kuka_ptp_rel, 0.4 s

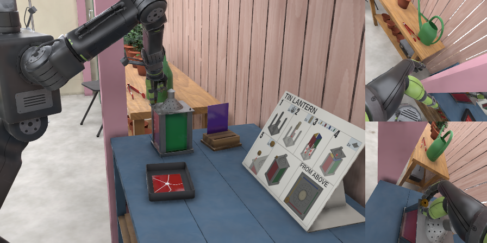R joints 129 26 -146 109 98 -13 27, 487 -87 989, 1 0 -100, 69 73 1, 18, tips 15 31 124, 24 63 125, 7 64 125, -10 42 56, -22 42 51. L joints -14 50 59 137 92 -90 86, 328 325 1131, 31 -83 -46, -79 -49 37, 96, tips 15 12 123, 21 -106 124, 4 -106 125, -13 -107 122, -28 -104 102. Torso joints 441. Base. Camera -386 -1243 1427, 62 70 -34, 75 -66 0

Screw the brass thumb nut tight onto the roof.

R: PTP_REL {A1 -4.60, A2 3.72, A3 9.62, A4 4.51, A5 -28.99, A6 -18.51, A7 40.38}
R: GRIP(2.6)
L: PTP_REL {A1 -0.08, A2 -0.20, A3 0.03, A4 0.13, A5 -0.07, A6 -0.01, A7 -0.09}
SET_torso({t1 0.9})
